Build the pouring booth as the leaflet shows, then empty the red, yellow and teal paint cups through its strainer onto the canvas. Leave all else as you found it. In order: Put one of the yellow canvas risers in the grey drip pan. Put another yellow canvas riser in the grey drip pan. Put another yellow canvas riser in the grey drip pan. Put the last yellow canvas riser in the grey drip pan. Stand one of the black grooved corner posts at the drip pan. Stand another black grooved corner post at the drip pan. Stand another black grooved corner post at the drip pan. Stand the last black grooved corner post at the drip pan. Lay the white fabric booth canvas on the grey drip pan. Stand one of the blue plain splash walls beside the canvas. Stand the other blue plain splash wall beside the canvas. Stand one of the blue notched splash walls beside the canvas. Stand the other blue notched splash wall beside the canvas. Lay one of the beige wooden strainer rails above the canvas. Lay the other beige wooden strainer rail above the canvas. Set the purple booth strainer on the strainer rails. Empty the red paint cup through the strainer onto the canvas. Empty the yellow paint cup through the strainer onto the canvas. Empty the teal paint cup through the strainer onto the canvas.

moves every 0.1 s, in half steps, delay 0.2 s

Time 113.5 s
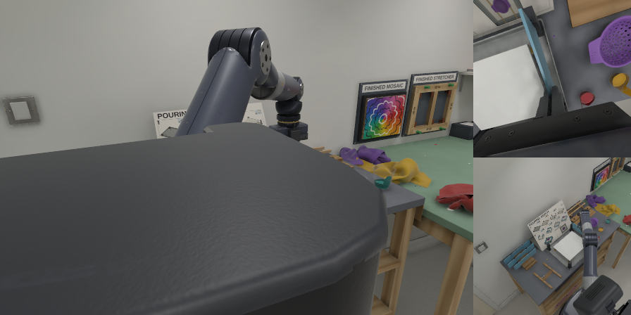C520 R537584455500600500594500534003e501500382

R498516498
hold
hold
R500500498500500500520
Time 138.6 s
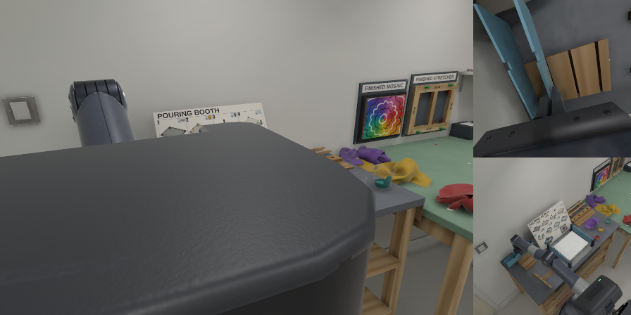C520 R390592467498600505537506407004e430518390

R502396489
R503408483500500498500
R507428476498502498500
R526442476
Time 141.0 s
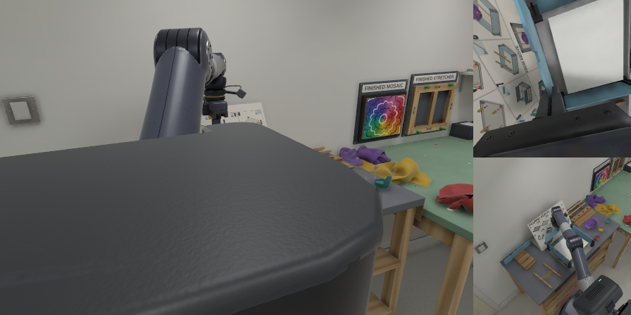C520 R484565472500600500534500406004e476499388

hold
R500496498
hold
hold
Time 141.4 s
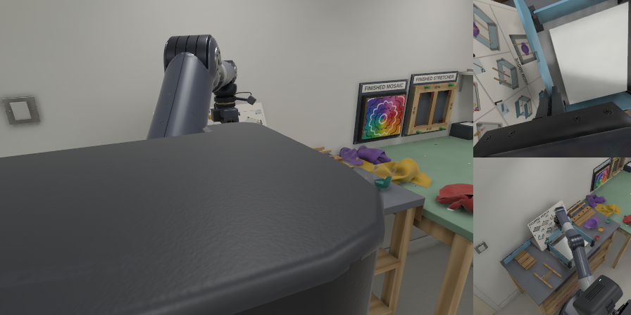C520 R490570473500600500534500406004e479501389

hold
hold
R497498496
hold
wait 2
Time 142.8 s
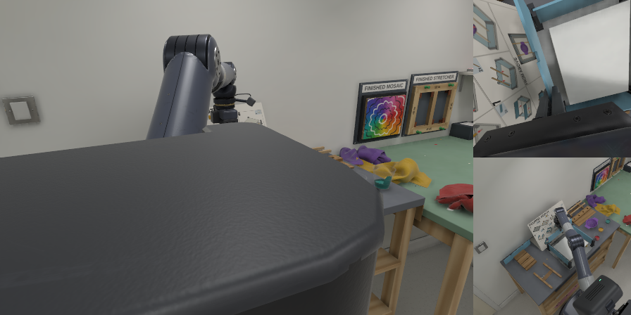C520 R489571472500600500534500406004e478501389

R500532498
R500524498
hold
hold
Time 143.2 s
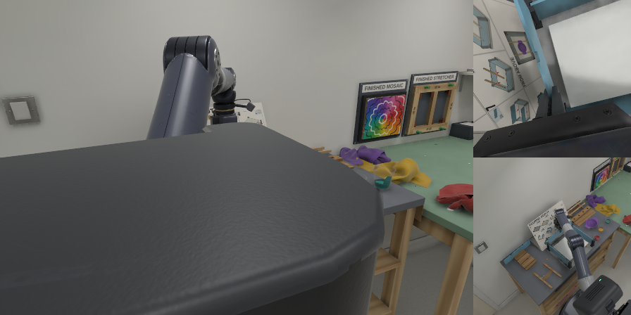C520 R489576472500600500534500406004e478502390

hold
R502520498
R502542498
R500556498
R500558498
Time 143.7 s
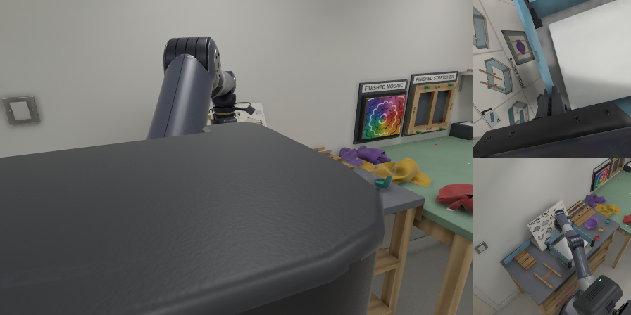C520 R489579472500600500534500406004e478502390

R500550498
R502534498
R502514498
R499504496
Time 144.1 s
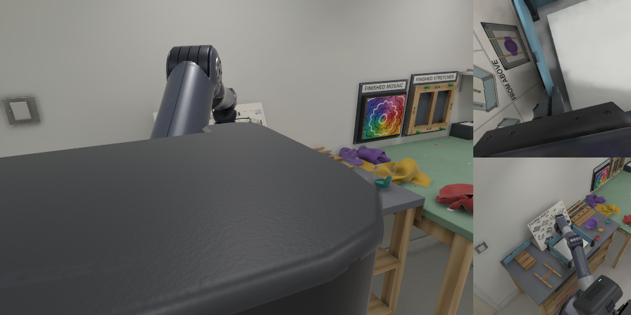C520 R489591472500600500534500406004e479506392

hold
R500500498
R500500498500500500520
hold
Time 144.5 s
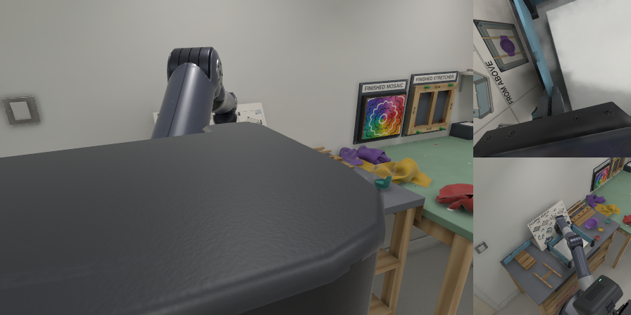C520 R489593472500600500534500406004e479506393

hold
hold
hold
hold
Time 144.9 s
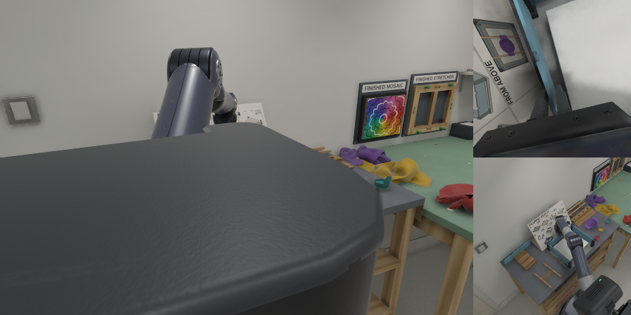C520 R489594472500600500534500406021e479506393

R502494498
R502476498
R500454498
R500434498
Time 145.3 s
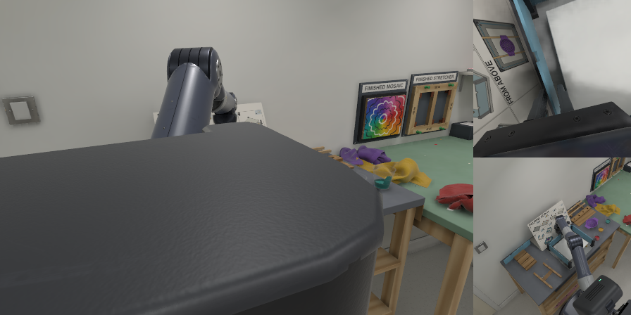C520 R489593472500600500534500406024e479506393

R500426498
R500436498
R500452498
R502474498
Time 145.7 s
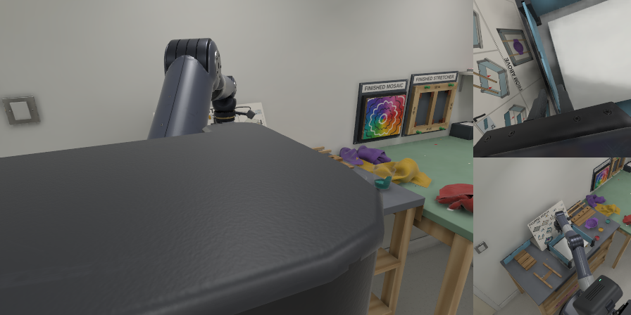C520 R489579472500600500534500406024e479502390

hold
hold
hold
R500498498
hold
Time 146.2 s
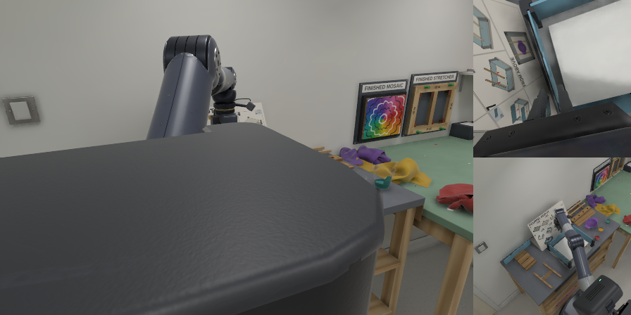C520 R489574472500600500534500406024e478501389

B500507500
B500518500
B499531500
B499542500
B499551501
B499558501
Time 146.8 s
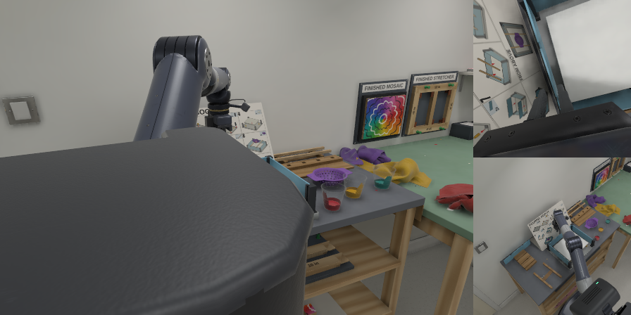C520 R483575470499600500534500406024e472501387

B499562500
B499564500
B498563501
B498558501
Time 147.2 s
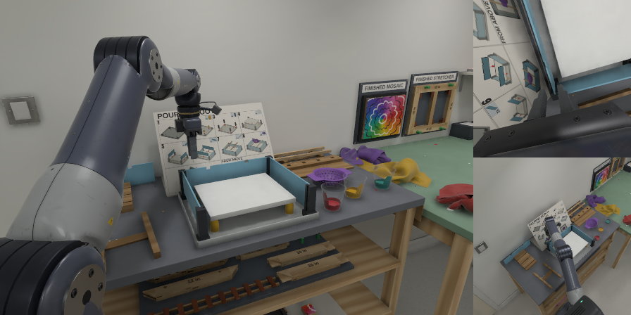C520 R460574461500600500534500406024e449501378

B499552500
B500543500
B500532500
B499521500
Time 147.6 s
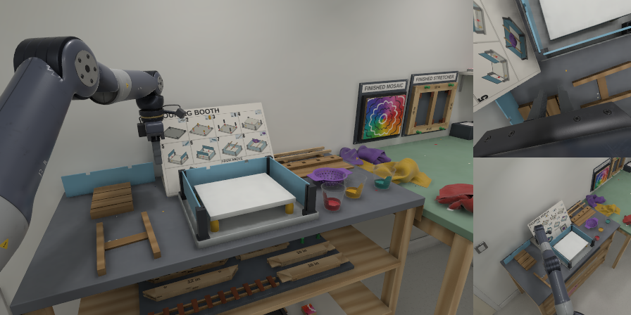C520 R435574451500600500534500406024e425501368

B499509500
B500505494
R504500499500500500500 B501508484
B501516472
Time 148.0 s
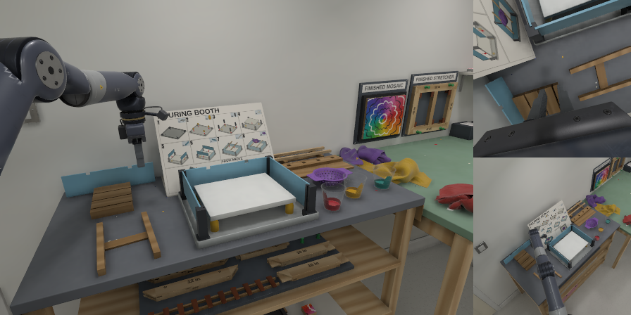C520 R426574447500600500534500406024e415501364

B501523461
B501528451
B502533442
B503537435
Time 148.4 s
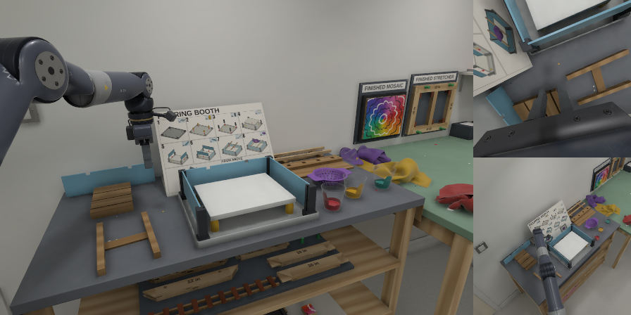C520 R433575444500600500527500404024e416501362

B504540429
B504542426
B504544422
B504544422
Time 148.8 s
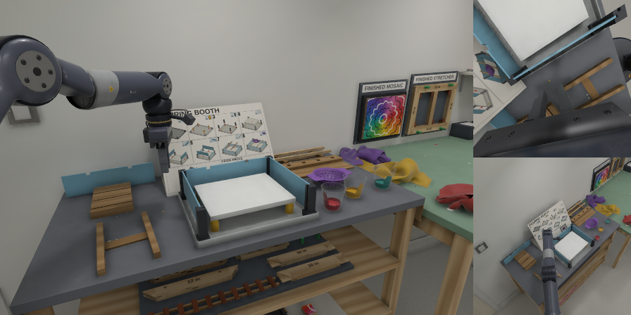C520 R449574433500600500508500400024e417501356

B504543424
B503541427
B503539431
B503535438
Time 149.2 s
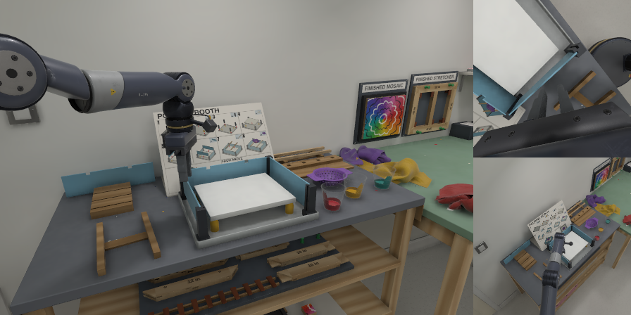C520 R466574416500600500485500401024e417501349

B502530447
B501525456
B501519466
B501513477
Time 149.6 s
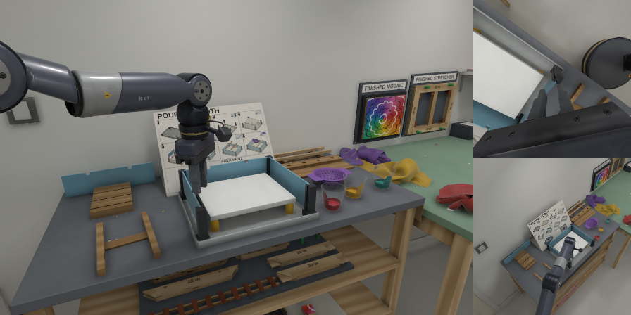C520 R476574400500600500466500406024e415501343

B500506489
hold
hold
hold
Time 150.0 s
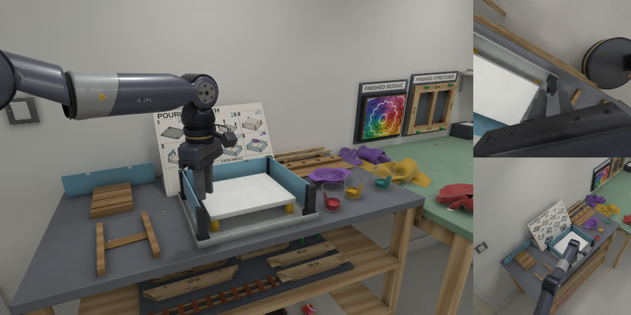C520 R479575393500600500459500409024e414501341

hold
R479500517501496496500
R458500535500490492500
R438500554500486488500
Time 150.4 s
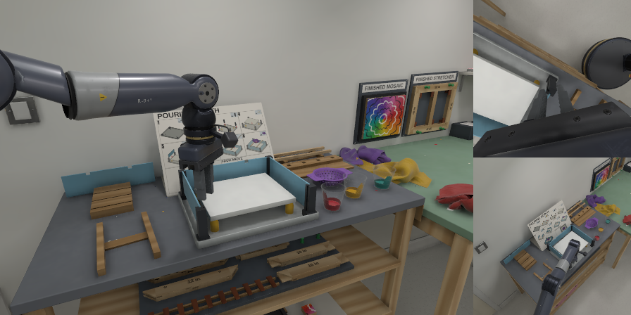C520 R479575393500600500459500409024e414501341

R428502564501482485500
R421502572503482485500
R421502572501482485500
R421504572501482485500
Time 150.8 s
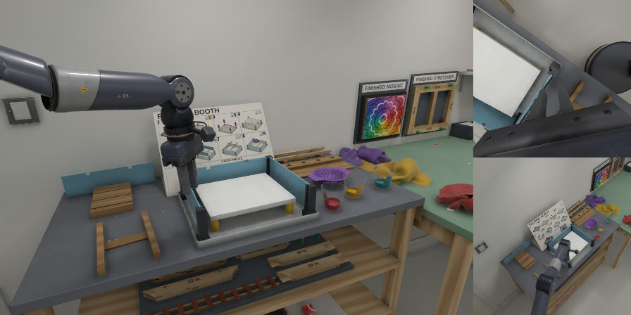C520 R467575404508600501469503405024e405496345

R421504572501480485506
R421502572501480485500
R423502569501482485500
R423502569503482485500
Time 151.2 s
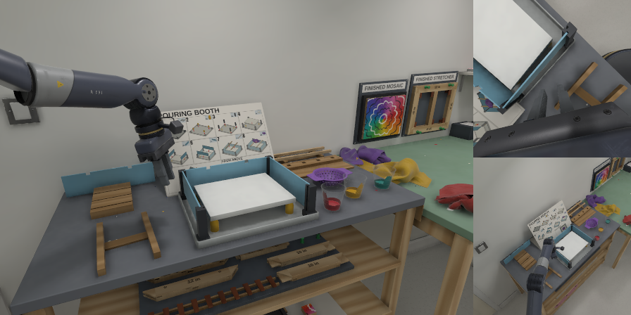C520 R450576420519598503483506402024e394494351

R421502572503482485500
R421502572501482485500
R421502572501480485500
R421502574503480485500
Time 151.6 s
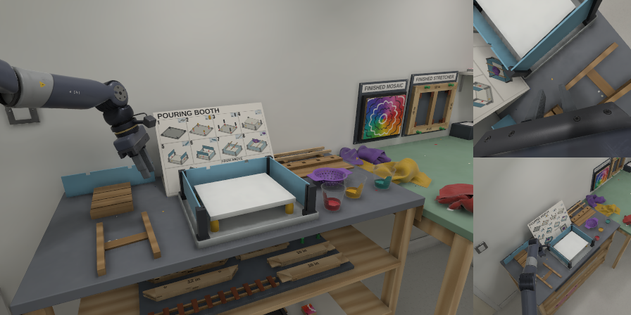C520 R433577436529595507498508400030e384495358

R421502572503482485500
R421502572501482485500
R421502572501480485500
R421502574501480485500
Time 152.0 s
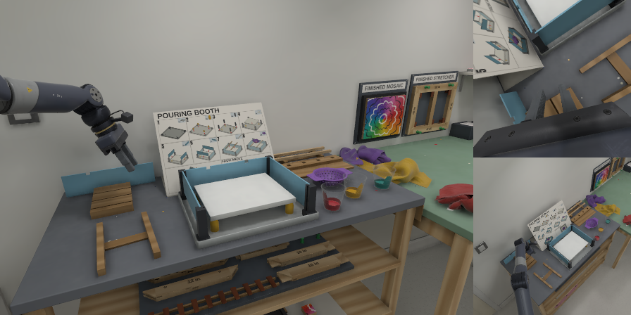C520 R416578453539591513513509401030e374501366

R423502571501482487500
R425502571503482487500
R430504564503482487500
R450514545502488489500
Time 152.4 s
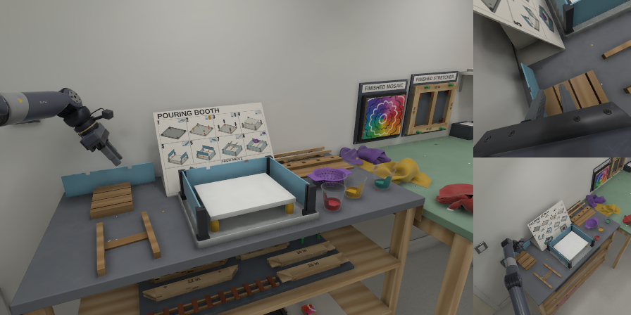C520 R399579469546587519528506404030e364513375

R474524524501494494500
R492518510
hold
R502498498
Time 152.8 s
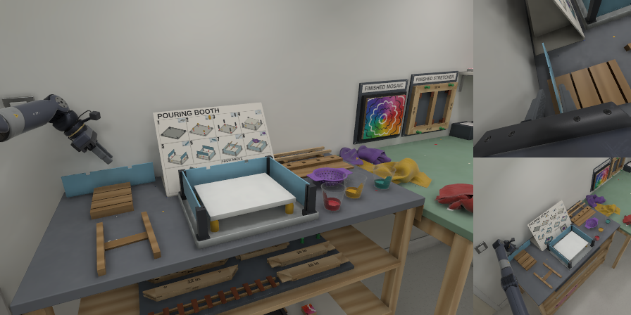C520 R387582480550583524537505407030e357526381

hold
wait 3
R503498495
hold
hold
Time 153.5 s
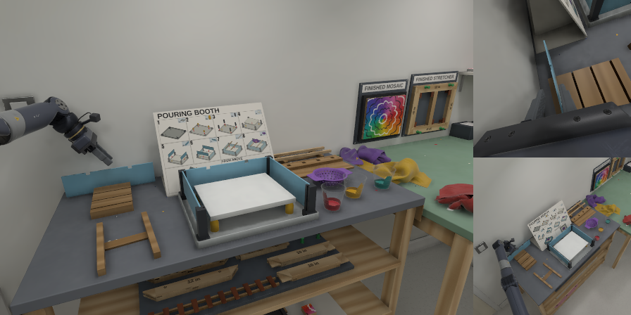C520 R387583480550583525538505407030e357527381

R502498498
hold
R503506495
R504518491
R504532489
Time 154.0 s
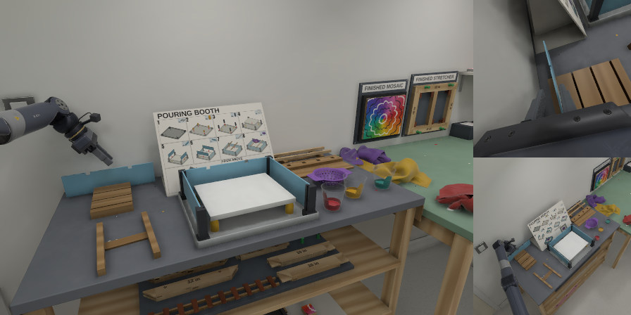C520 R387583480550583525538505407030e357527381

R503540493502500500500
R501540496
R500536498
R500524498
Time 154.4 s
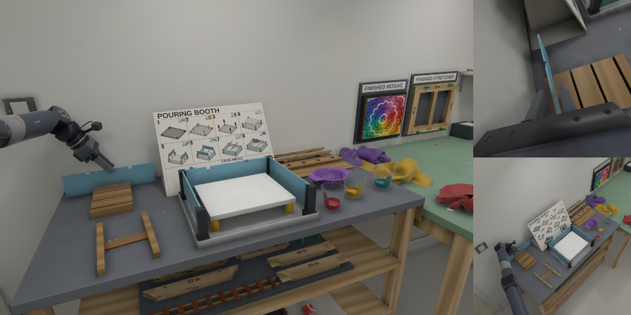C520 R388591479551583525538505407030e357526381

hold
hold
R502498498
R502498498500500500470
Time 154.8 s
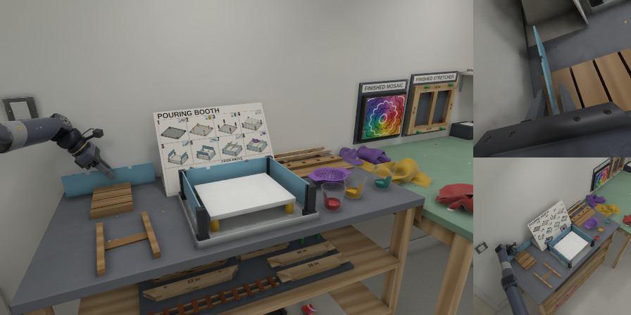C520 R388595479551583525538505407030e357528381

hold
hold
hold
hold
hold
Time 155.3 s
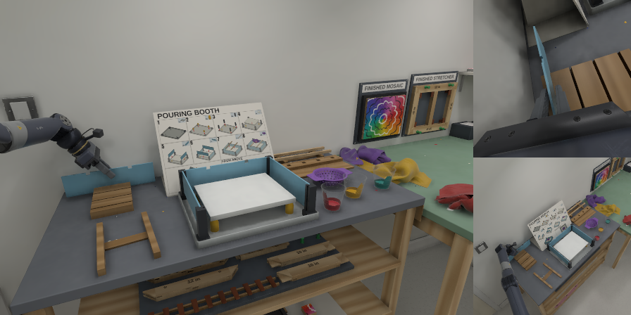C520 R388596479551583525538505407012e357528381

hold
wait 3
R501472494
R504444489
R509420476
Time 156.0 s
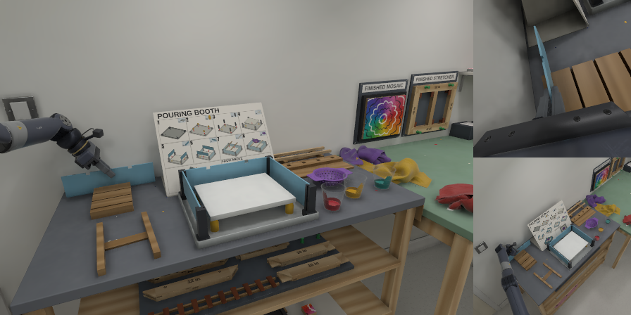C520 R388595479551583525537505407004e357528381

R516412460498502500500
R520404451
R526406448
R540412447
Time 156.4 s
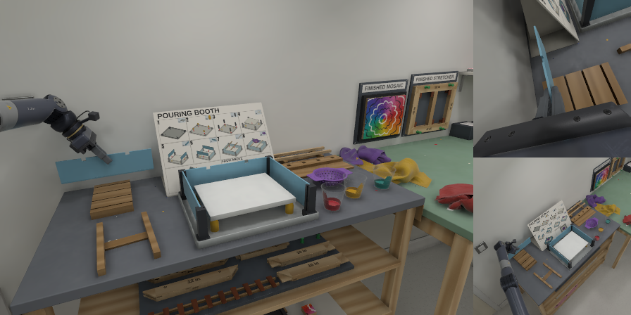C520 R390578473551583524537505407004e358516377

R556422447498502498500
R574440452
R587458457
R596470460498500500500
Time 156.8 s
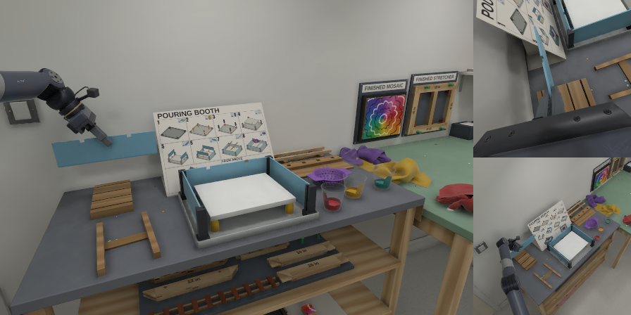C520 R400560462551583523537504407004e362499366

R598476461
R600480463
R602482462500502498500
R602482462
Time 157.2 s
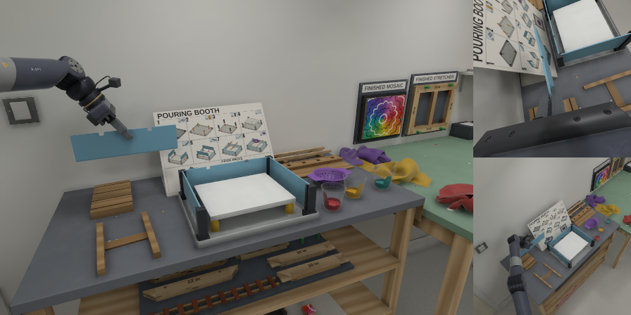C520 R421555454551583522536503407004e370493360

R601480465
R600480463
R600480463
R601480465
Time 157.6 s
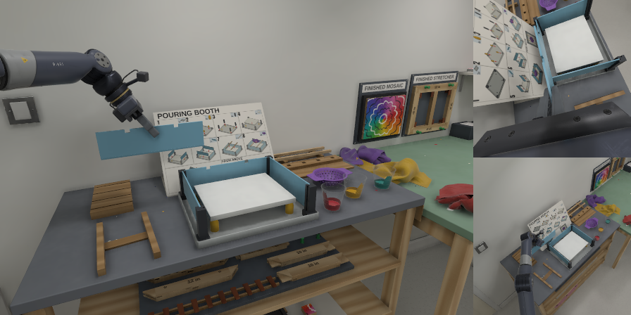C520 R443551447551583522536502407004e380492356

R601482465
R600488461
R600492459498502498500
R597502457
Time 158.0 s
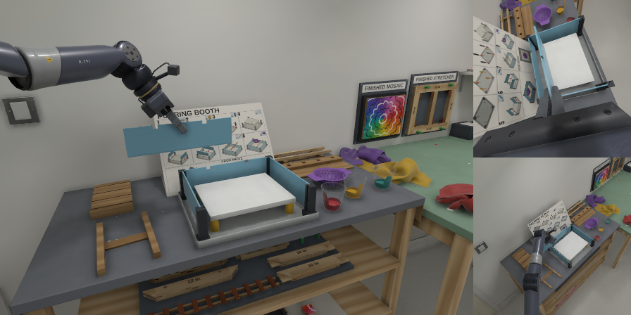C520 R465548439551583522536502407004e390494354

R596512453
R591522448
R587532447
R581542446
